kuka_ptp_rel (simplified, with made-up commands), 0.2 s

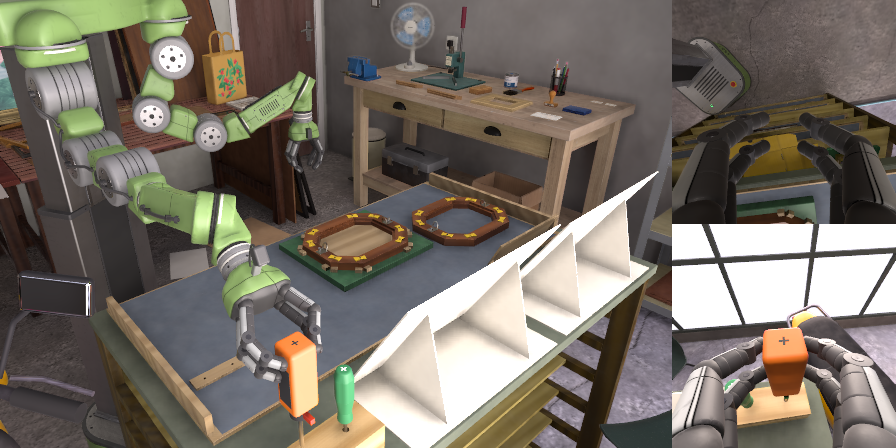R joints 27 41 40 20 158 45 -90, 789 -594 1142, 73 -50 -47, -57 -82 0, 35, tips 19 -26 146, 18 25 146, -18 27 146, -18 -24 145. L joints 39 -27 78 67 110 160 -60, 368 423 985, 0 0 -100, 67 75 0, 32, tips 19 24 146, 18 -24 147, -18 -24 147, -18 24 147. Torso joints 773. Base. Camera 1038 -1098 1633, -31 83 -46, 94 34 -2

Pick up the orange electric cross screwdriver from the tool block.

R: PTP_REL {A1 0.01, A2 0.75, A3 0.93, A4 -0.13, A5 -0.18, A6 1.82, A7 -0.95}
R: GRIP(20.6)
